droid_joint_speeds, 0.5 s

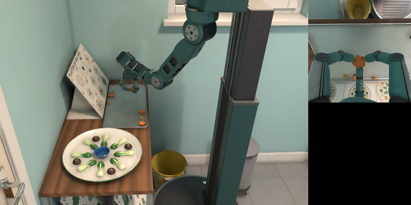R joints 44 27 75 -39 -91 -108, 372 -373 50, 0 0 -100, 50 87 0, 29, tips 0 -24 136, 19 11 136, -19 11 136. Torso joints 690. Base. Camera 300 1148 935, -3 -84 -54, -100 3 1

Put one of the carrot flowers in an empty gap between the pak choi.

[0.00, 0.00, 0.08, 0.00, -0.06, -0.04, 0.81, 0.000, 0.000, 0.000, 0.002, -0.001, 0.001, -0.002, -0.001, 0.001, 0.000, 0.000, 0.000, 0.000]
